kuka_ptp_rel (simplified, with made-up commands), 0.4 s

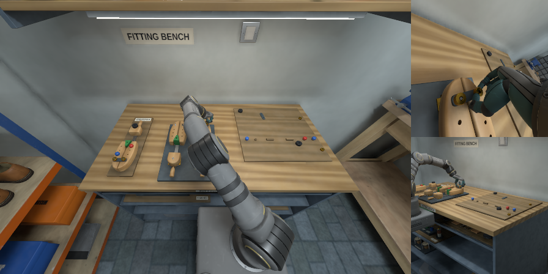R joints -48 52 -39 66 -7 62 81, 590 152 61, 0 0 -100, 58 -81 0, 6, tips 14 25 91, 15 50 93, 5 37 53. Torso joints 473. Base. Head 0 49. Camera 18 160 622, 65 0 -76, 0 -100 0

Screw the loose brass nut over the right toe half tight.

PTP_REL {A1 0.80, A2 0.95, A3 0.16, A4 -2.06, A5 0.64, A6 2.20, A7 1.02}
GRIP(0.0)
SET_thumb({thumb_x 0.0, thumb_y -3.2, thumb_z 1.4})
SET_index({index_x -0.2, index_y 3.2, index_z 0.6})
SET_middle({middle_x 0.0, middle_y 0.2, middle_z 1.3})
